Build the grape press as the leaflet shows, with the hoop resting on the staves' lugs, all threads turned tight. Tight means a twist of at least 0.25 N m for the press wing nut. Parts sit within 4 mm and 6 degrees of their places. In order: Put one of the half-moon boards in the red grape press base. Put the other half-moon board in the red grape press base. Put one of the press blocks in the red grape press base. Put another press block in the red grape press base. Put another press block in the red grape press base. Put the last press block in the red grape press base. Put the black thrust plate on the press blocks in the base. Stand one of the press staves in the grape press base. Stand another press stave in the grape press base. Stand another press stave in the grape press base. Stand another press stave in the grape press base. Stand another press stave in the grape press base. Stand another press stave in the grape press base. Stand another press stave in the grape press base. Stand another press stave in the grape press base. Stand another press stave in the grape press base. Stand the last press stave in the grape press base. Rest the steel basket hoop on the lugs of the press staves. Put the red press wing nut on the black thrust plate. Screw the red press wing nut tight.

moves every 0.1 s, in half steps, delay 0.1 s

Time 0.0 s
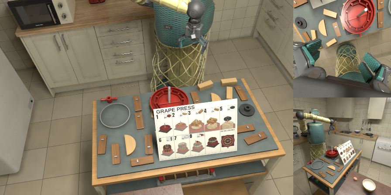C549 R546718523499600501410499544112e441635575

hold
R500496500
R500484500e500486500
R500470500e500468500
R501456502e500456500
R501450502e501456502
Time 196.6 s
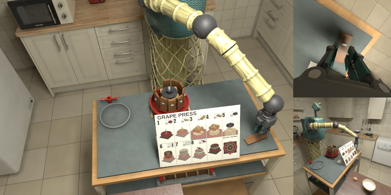C549 R630791432500600501535501406029e556674508

R501514502
R501504502
hold
hold
hold
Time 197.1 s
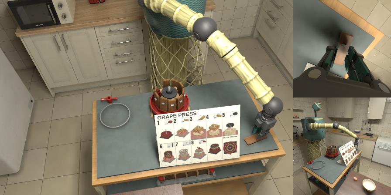C549 R630794433500600500536500407029e557678508

hold
R500500500
R502508499
R501522497500502500500
R502530499
R502526499
R500518500
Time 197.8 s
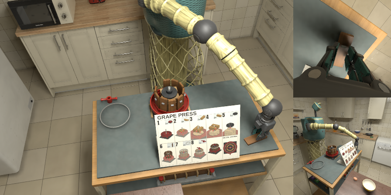C549 R630798432500600500535501406029e558682509

hold
hold
R500498500500500500478
hold
hold
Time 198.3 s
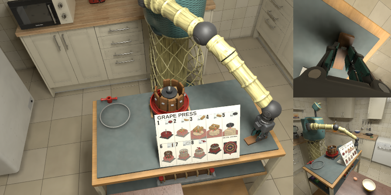C549 R630800432500600500535500406029e558684509

hold
hold
hold
R497468495
R495434489499502498500
R489408479501502497500
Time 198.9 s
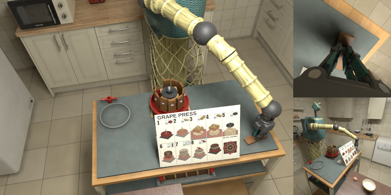C549 R630798432500600500535500406015e557682509

R483400473502502496500
R480396465502502496500
R478396462502504496500
R480398465
R480396465502502496500
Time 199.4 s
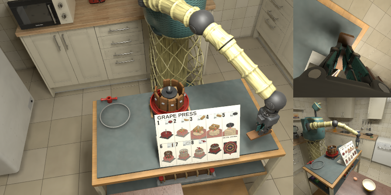C549 R625772424503600501532500405015e551665506

R479396464502504496500
R479400464502504496500
R479396464502502496500
R475396468501504494500
R468400473501504494500
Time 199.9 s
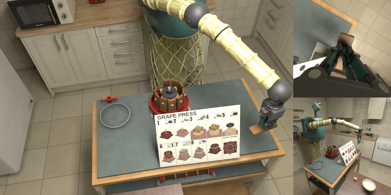C549 R620744414507600502530500405015e545655505

R460400478501504494500
R450404485502506492500
R442406492503508491500
R435410502504508488500
R429416508504508488500
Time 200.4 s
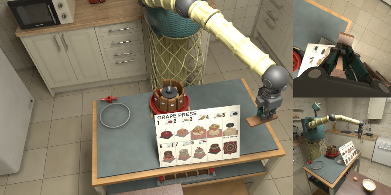C549 R608717409514599503524499403015e533639505

R422420512504510488500
R419426519504510488500
R415434523503510486500
R411440528503510486500
R409444532505510485500
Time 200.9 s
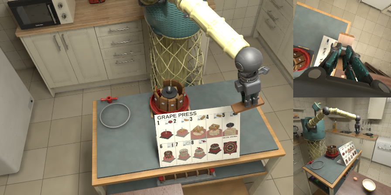C549 R587697413526596503515499401015e508616510

R408448535504512483500
R408454538502512485500
R407458540503510486500
R405460542503510486500
R405464542502512485500
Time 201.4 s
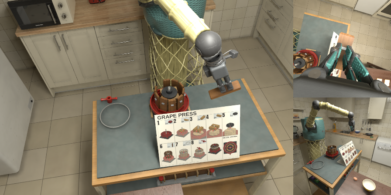C549 R562684423541591501505499400015e477600520

R405468544500512486500
R406470546500510486500
R405470549500510486500
R405474549500510486500
R405476549499510484500
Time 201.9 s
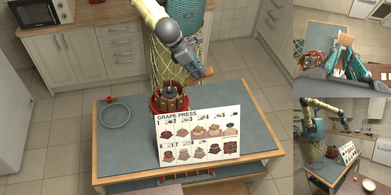C549 R536675435553584496494499400015e445594536

R406480550499512484500
R405484552499512484500
R406486553499512484500
R408488557498512482500
R414492555496512483500
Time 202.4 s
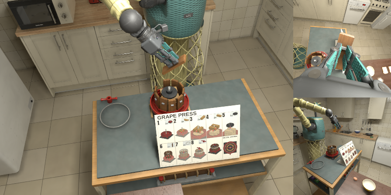C549 R510670449565575488482499402015e413598557

R440498541498510489500
R467502523501506494500
R487506513501502497500e453550511
R491504513500502496500e422600500
R481500515500504496500e419616500
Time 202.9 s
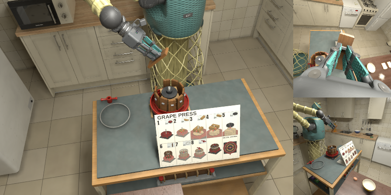C549 R496670459571568481475500403015e394609571

R471500514498504494500e433604503
R475502513498504494500e447590506
R485502514500502496500e454586506
R487502518498504497500e457594506
R482504524497506492500e449622514
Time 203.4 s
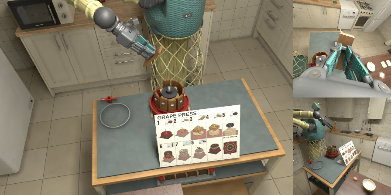C549 R489671463574564478471500404015e376635572

R474510533496506491500e448646519
R467512533496508491500e457656518
R462514529498508489500e469648522
R460522530498508489500
R468528535495508489500e487650527
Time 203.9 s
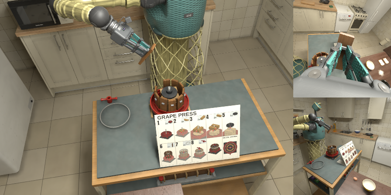C549 R482673470577557471465500406015e365672577

R474530541494510487500e495642537
R476532544494510487500e497630552
R479544549494510487500e502624565
R484558553493512485500e505624585
R490572554492514484500e515630597
